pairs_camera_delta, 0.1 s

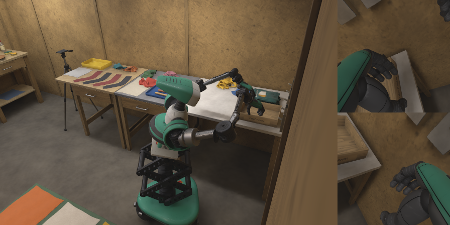R 576 1 1675, 9 75 65, 99 -14 3, 47, tips 15 16 124, 21 78 125, 4 78 125, -13 78 122, -27 80 110. L 578 -98 1838, 6 92 39, -94 -8 33, 46, tips 15 -16 124, 21 -77 125, 4 -77 125, -12 -79 121, -28 -81 110. Base. Camera 1164, -5 -85 -53

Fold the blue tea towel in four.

R: position x=+0 y=+0 z=+0 grip=-1 thumb thumb_x=+0 thumb_y=+0 thumb_z=+0 index index_x=+0 index_y=+0 index_z=-1 middle middle_x=+0 middle_y=+1 middle_z=+0 ring ring_x=+0 ring_y=+0 ring_z=+0 little little_x=+0 little_y=+0 little_z=+0 | L: position x=+0 y=+0 z=+0 thumb thumb_x=+0 thumb_y=-1 thumb_z=+0 index index_x=+1 index_y=+0 index_z=+0 middle middle_x=+0 middle_y=+0 middle_z=+0 ring ring_x=+0 ring_y=+0 ring_z=+0 little little_x=+0 little_y=+0 little_z=+0 | base forward=+33 left=+6 turn_left=+6.4
